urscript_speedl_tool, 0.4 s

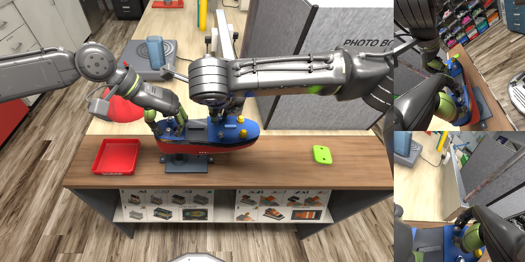R 62 384 373, 2 100 4, 50 -4 87, 23, tips 15 28 124, 24 66 125, 6 66 125, -10 40 66, -22 39 59. L -74 384 322, 4 100 -1, -100 4 -9, 27, tips 15 -26 124, 24 -68 125, 7 -67 125, -10 -41 66, -22 -39 60. Base. Head 0 50. Camera 1390, 0 77 64, 100 0 0

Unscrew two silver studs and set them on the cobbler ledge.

speedl(in_tool([0.001, 0.001, 0.000, 0.00, 0.00, -0.02]), a=5) # right
rq_move(215) # right
set_thumb([0.000, 0.011, 0.000]) # right
set_index([0.000, -0.013, 0.000]) # right
set_middle([0.003, -0.012, 0.000]) # right
set_ring([0.000, 0.000, 0.000]) # right
set_little([0.000, 0.000, 0.000]) # right
speedl(in_tool([-0.001, 0.002, 0.002, 0.00, 0.00, -0.01]), a=5) # left
rq_move(205) # left
set_thumb([0.000, -0.011, 0.000]) # left
set_index([0.000, 0.010, 0.000]) # left
set_middle([0.000, 0.013, 0.000]) # left
set_ring([0.000, 0.000, 0.000]) # left
set_little([0.000, 0.000, 0.000]) # left
set_base([0.000, 0.000, 0.000])
set_head([0.00, 0.00])
